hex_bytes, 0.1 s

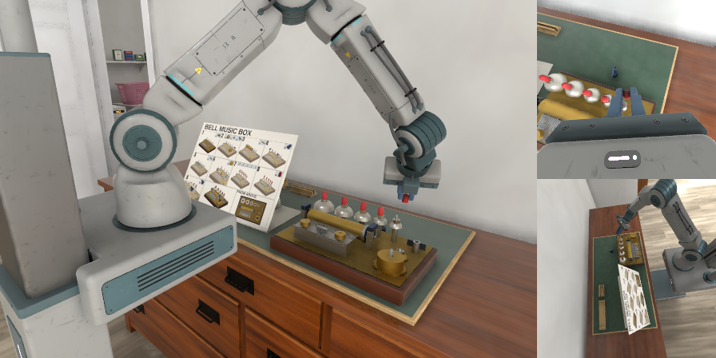R 332 285 757, 22 76 61, 94 -1 -33, 13. Base. Camera 462, 0 31 95, 100 0 0

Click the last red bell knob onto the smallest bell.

7997CD82F8268097D9FFF800800800
